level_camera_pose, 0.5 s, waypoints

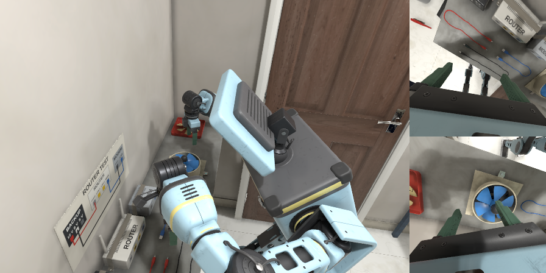R -29 780 1100, 1 100 -1, 34 -1 -94, 78. L -69 684 515, 0 100 0, -20 0 98, 110. Base. Camera 946, 3 57 82, 100 -5 0
R493695525501600499534499406078 L483671379500600500480500598110 B500500500

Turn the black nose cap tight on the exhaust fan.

R501693540501600500534500406081
